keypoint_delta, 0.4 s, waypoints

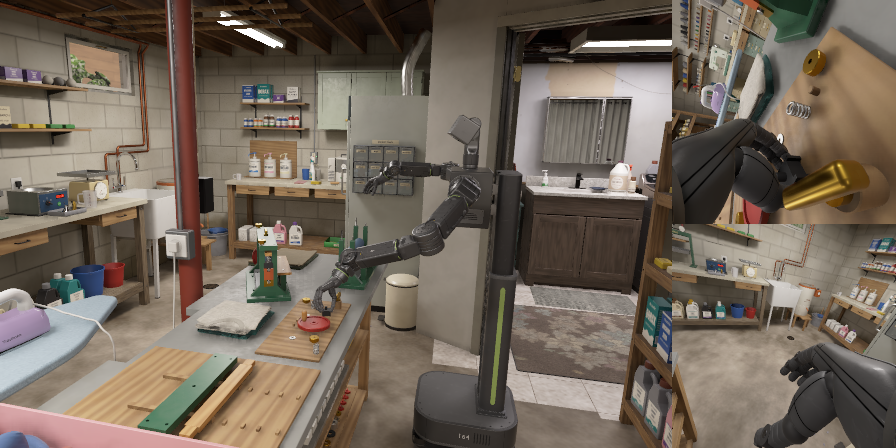R 189 355 2599, -42 88 -21, -55 -7 83, 64, tips 13 1 104, 18 77 106, 3 78 106, -10 78 102, -23 77 91. L -26 639 1578, 4 90 -42, 99 0 10, 25, tips 13 -19 104, 17 -57 106, 4 -57 105, -11 -53 103, -23 -53 92. Base. Camera 667, 0 20 98, 100 -2 0

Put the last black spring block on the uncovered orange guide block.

R500500500497500504502500496t500500500i500500500m500500500r500500500l499503499 L500485501485501498516501501t501481494i500511497m500504499r501505498l500500500 B500500500
